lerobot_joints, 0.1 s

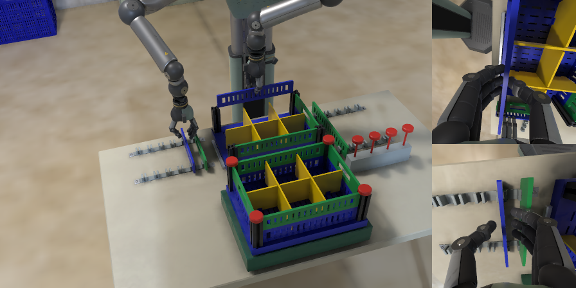R joints 86 60 -121 100 -55 -7 29, 451 -381 86, 0 1 -100, -15 99 1, 26, tips 0 -23 145, 23 21 147, 0 21 147, -23 21 147. L joints 97 -1 -111 108 -66 4 28, 356 -65 208, -7 -1 -100, 98 17 -7, 2, tips 0 13 144, 23 -6 146, 0 -6 146, -23 -7 146. Torso joints 876. Base. Camera 1978 -348 1314, -76 5 -65, 11 99 -6
{"right_j1.pos": 85.9, "right_j2.pos": 59.8, "right_j3.pos": -121.5, "right_j4.pos": 99.5, "right_j5.pos": -55.5, "right_j6.pos": -7.2, "right_j7.pos": 29.0, "right_grip.pos": 21, "right_thumb_x.pos": 0.0, "right_thumb_y.pos": -22.9, "right_thumb_z.pos": 144.6, "right_index_x.pos": 23.0, "right_index_y.pos": 20.9, "right_index_z.pos": 146.7, "right_middle_x.pos": 0.0, "right_middle_y.pos": 20.9, "right_middle_z.pos": 146.5, "right_ring_x.pos": -23.0, "right_ring_y.pos": 20.7, "right_ring_z.pos": 146.7, "left_j1.pos": 97.4, "left_j2.pos": -1.0, "left_j3.pos": -110.6, "left_j4.pos": 108.0, "left_j5.pos": -66.4, "left_j6.pos": 3.9, "left_j7.pos": 27.6, "left_grip.pos": 1, "left_thumb_x.pos": 0.0, "left_thumb_y.pos": 13.1, "left_thumb_z.pos": 143.5, "left_index_x.pos": 23.0, "left_index_y.pos": -5.8, "left_index_z.pos": 146.3, "left_middle_x.pos": 0.0, "left_middle_y.pos": -6.2, "left_middle_z.pos": 146.4, "left_ring_x.pos": -23.0, "left_ring_y.pos": -6.7, "left_ring_z.pos": 146.1, "t1.pos": 875.6, "forward.pos": 0.0, "left.pos": 0.0, "turn_left.pos": 0.0}

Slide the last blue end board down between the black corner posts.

{"right_j1.pos": 85.9, "right_j2.pos": 59.8, "right_j3.pos": -121.5, "right_j4.pos": 99.5, "right_j5.pos": -55.5, "right_j6.pos": -7.2, "right_j7.pos": 29.0, "right_grip.pos": 21, "right_thumb_x.pos": 0.0, "right_thumb_y.pos": -23.9, "right_thumb_z.pos": 144.5, "right_index_x.pos": 23.0, "right_index_y.pos": 21.2, "right_index_z.pos": 146.8, "right_middle_x.pos": 0.0, "right_middle_y.pos": 20.7, "right_middle_z.pos": 146.6, "right_ring_x.pos": -23.0, "right_ring_y.pos": 21.6, "right_ring_z.pos": 146.4, "left_j1.pos": 96.9, "left_j2.pos": -1.1, "left_j3.pos": -111.0, "left_j4.pos": 107.7, "left_j5.pos": -66.1, "left_j6.pos": 3.4, "left_j7.pos": 27.3, "left_grip.pos": 0, "left_thumb_x.pos": 0.0, "left_thumb_y.pos": -12.0, "left_thumb_z.pos": 129.5, "left_index_x.pos": 23.0, "left_index_y.pos": 12.0, "left_index_z.pos": 136.5, "left_middle_x.pos": 0.0, "left_middle_y.pos": 10.7, "left_middle_z.pos": 138.2, "left_ring_x.pos": -23.0, "left_ring_y.pos": 7.4, "left_ring_z.pos": 139.1, "t1.pos": 875.6, "forward.pos": -0.1, "left.pos": 0.0, "turn_left.pos": 0.0}
